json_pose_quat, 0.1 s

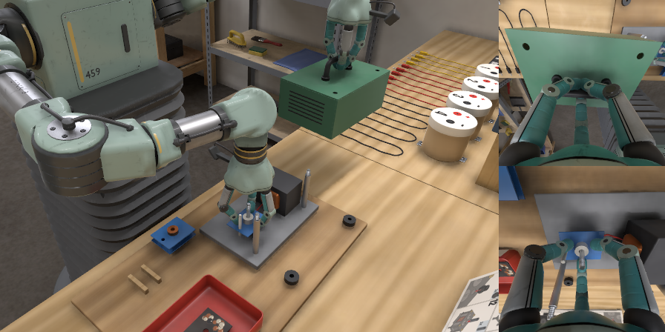R 502 6 66, 0 0 -100, 51 86 0, 30, tips 0 -23 147, 20 12 146, -20 12 147. L 501 316 295, 0 0 -100, 50 -86 0, 0, tips 0 4 146, 5 -5 146, -5 -4 147. Base. Camera 869 -458 632, -50 63 -60, 77 63 2
{"right": {"position": [0.502, 0.006, 0.066], "rotation": [0.001, -0.263, -0.965, -0.001], "gripper": 0.030, "thumb": [0.000, -0.023, 0.147], "index": [0.020, 0.012, 0.146], "middle": [-0.020, 0.012, 0.147]}, "left": {"position": [0.501, 0.316, 0.295], "rotation": [0.000, 0.965, 0.261, 0.000], "gripper": 0.000, "thumb": [0.000, 0.004, 0.146], "index": [0.005, -0.005, 0.146], "middle": [-0.005, -0.004, 0.147]}, "base": [0.000, 0.000, 0.000]}

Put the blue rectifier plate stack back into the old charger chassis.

{"right": {"position": [0.502, 0.005, 0.099], "thumb": [0.000, -0.023, 0.146], "index": [0.021, 0.011, 0.147], "middle": [-0.020, 0.011, 0.147]}, "left": {"position": [0.501, 0.316, 0.296], "gripper": 0.048, "thumb": [0.000, -0.026, 0.123], "index": [-0.030, 0.017, 0.111], "middle": [0.031, 0.018, 0.110]}}
